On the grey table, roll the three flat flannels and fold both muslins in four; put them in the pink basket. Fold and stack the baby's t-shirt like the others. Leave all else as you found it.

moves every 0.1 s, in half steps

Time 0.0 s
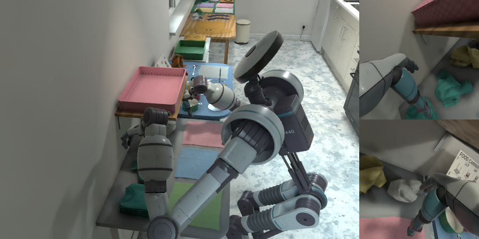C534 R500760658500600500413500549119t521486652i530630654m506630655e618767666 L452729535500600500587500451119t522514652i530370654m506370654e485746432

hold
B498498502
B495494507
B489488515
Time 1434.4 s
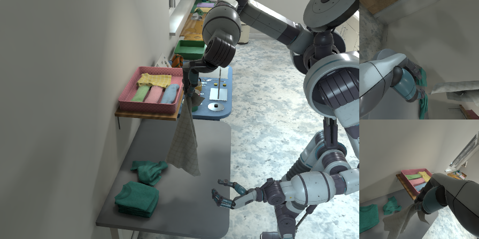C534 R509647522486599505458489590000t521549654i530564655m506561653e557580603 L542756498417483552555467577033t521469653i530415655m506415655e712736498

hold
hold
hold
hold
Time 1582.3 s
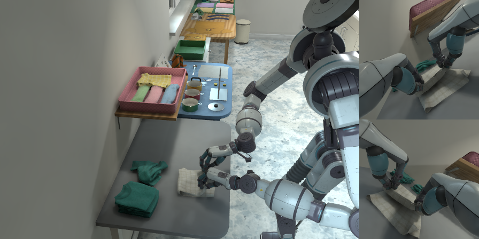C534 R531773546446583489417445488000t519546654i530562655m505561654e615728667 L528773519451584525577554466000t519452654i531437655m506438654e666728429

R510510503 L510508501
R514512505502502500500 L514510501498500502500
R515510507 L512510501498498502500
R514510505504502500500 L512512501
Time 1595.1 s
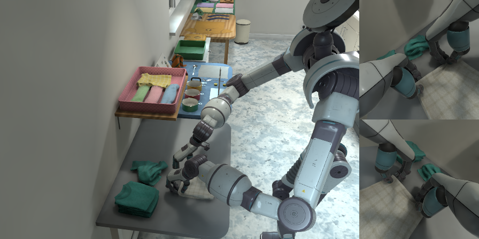C534 R505782550509599491401508488000t523552649i530570652m506570651e585712658 L499782520511599505592492461003t522451650i530429652m506426653e602720430

R502500500t502517493i499486495m500496499
R502500500t502518493i499485495m500496499 Lt502481492i500514495m500506498
Rm500496499 Lt502480492m500506498
Rt502519492i499483494m500496499 Li500516494m500507498
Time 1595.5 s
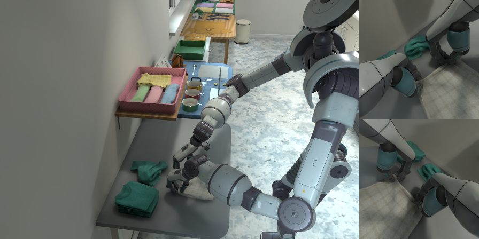C534 R506782550509599491401508488000t522553649i531571653m506567651e585712658 L499782520511599505592492461000t522448650i530429653m506429653e602720430

Rt502520492m501495499 Lt502479491m500507497
Ri498482493 Li499517494m500508497
Rt503520491
Rt503521491i499481493m500494498 Lt502478491
R498502500 Li500518493m501508497
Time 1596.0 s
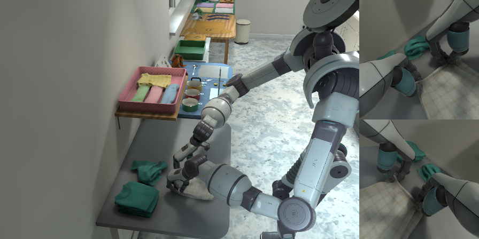C534 R506782550509599491401508488000t521553650i529570654m506566652e585712658 L499782520511599505592492461000t522449650i529429654m505430653e602720430

Ri500481492
Rt503523490i499480492m500494497 Lt503477490
hold
Lt503476490
Rm501493497
Li500519493
Li500519492m500509496
Rt504524490i500480491
Li499519492
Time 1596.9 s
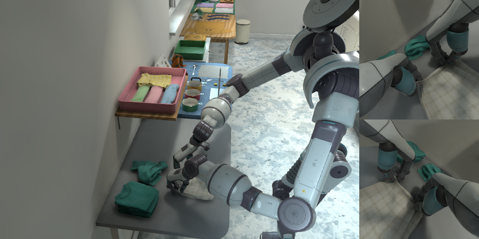C534 R505782550509599491401508488000t522553651i531570655m506565653e585712658 L499782520511599505592492461000t523448651i530430654m505432653e602720430

Lt502475489
Rt503524489i498479491
R500494500 L502496500
R502484498 L504486500
R502476498500502502500 L506478500502500502500
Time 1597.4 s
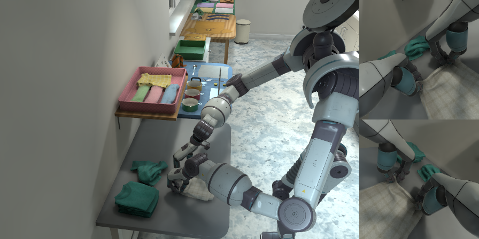C534 R506780550509599491401508488000t522554651i530570655m506565653e585712658 L499780520511599505592492461000t523448651i530429654m505433653e602720430

R504472498498502504500 L506474500i499520492m501507497
R506474498 L508474497502498504500
R508474497500500502500e497490508 L508472499502498504500
R506472498500500502500e495488508 L510474499m501507497
